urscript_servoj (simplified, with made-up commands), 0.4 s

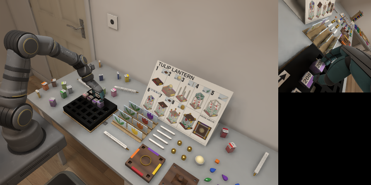R joints -21 25 -10 111 -35 56 123, 448 -15 896, 0 7 -100, 3 -100 -7, 39, tips 13 13 104, 18 65 105, 3 66 106. Torso joints 547. Base. Camera -59 -657 1627, 62 44 -65, 62 -79 5
servoj([-0.3626, 0.4448, -0.1788, 1.9372, -0.6116, 0.9699, 2.1432])
rq_move(130)
set_thumb([0.013, 0.013, 0.104])
set_index([0.018, 0.065, 0.105])
set_middle([0.003, 0.066, 0.106])
set_torso([0.547])
set_base([0.000, 0.000, 0.0000])

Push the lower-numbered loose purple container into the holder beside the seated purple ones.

servoj([-0.3705, 0.5043, -0.1748, 1.9356, -0.6101, 0.9173, 2.1825])
rq_move(125)
set_thumb([0.013, 0.012, 0.104])
set_index([0.018, 0.066, 0.105])
set_middle([0.003, 0.066, 0.105])
set_base([0.000, 0.000, -0.0001])
